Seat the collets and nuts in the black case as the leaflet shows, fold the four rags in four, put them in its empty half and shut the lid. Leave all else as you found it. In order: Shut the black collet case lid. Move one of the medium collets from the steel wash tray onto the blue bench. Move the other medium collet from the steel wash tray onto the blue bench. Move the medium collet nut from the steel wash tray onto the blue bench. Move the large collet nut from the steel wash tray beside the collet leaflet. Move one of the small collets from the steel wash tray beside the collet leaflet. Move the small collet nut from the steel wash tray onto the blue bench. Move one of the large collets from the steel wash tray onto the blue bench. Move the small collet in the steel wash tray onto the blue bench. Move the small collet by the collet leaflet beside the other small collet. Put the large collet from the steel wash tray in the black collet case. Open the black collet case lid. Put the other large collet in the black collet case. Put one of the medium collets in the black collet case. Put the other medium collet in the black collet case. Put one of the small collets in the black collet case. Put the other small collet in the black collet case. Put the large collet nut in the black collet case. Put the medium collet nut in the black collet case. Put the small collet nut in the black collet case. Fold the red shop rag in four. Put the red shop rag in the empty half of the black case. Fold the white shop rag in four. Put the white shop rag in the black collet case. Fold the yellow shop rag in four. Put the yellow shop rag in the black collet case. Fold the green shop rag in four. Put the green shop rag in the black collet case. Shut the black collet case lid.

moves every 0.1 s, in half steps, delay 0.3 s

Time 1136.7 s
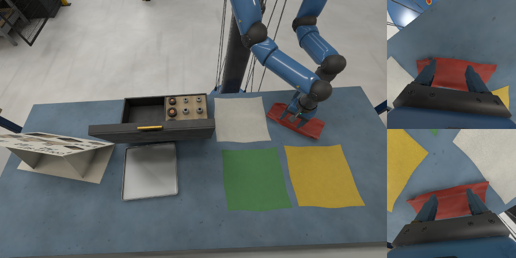C562 R606684352503600505417500555070e555612411 L624684379497600496583500445070e627633461

hold
L500500500 B500501500
B502509500
B505520500
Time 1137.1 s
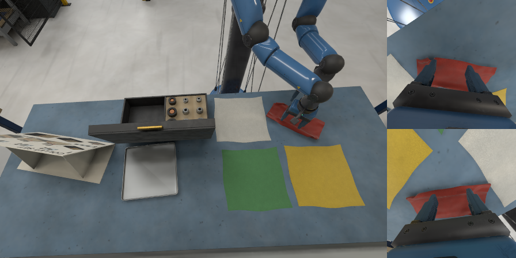C562 R606684352503600505416500554070e555612411 L624683379497600496584500445070e627633461

B507527500
L510502499500500502500 B506523500
R506502498500500502500
hold
